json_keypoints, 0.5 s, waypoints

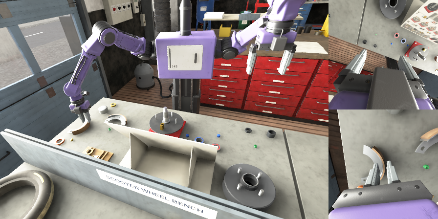R 396 -572 49, 0 0 -100, -15 99 0, 24. L 508 295 415, 0 0 -100, 0 -100 0, 94. Base. Camera 1104 50 672, -79 -16 -59, -15 99 -7
{"right": {"points": [396.7, -572.1, 169.3, 399.5, -593.7, 49.3, 392.7, -550.7, 49.3]}, "left": {"points": [508.0, 294.6, 534.7, 508.0, 237.5, 414.7, 508.0, 351.5, 414.7]}, "base": [0.0, 0.0, 0.000]}

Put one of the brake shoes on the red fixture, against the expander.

{"right": {"points": [396.4, -572.5, 149.8, 399.6, -594.0, 29.8, 393.3, -551.0, 29.7]}, "left": {"points": [508.0, 294.5, 534.7, 508.0, 237.5, 414.7, 508.0, 351.5, 414.7]}, "base": [0.1, 0.0, 0.000]}
